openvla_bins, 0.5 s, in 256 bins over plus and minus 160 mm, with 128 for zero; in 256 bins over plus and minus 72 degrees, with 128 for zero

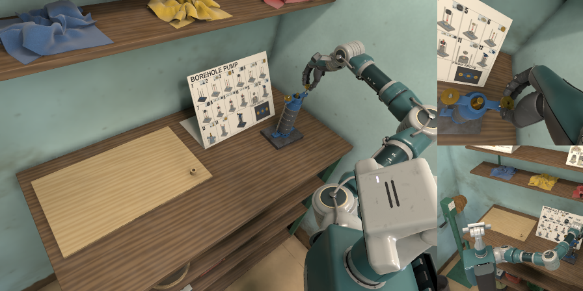R 353 -239 1144, -14 69 71, -25 -72 64, 21, tips 14 29 125, 23 63 125, 6 66 125, -10 43 56, -22 42 51. Base. Camera 886, 12 -68 -72

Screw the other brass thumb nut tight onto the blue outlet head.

128 132 135 128 128 128 16 127 129 128 128 128 128 128 128 128 128 128 128 128 128 128 128 128 128
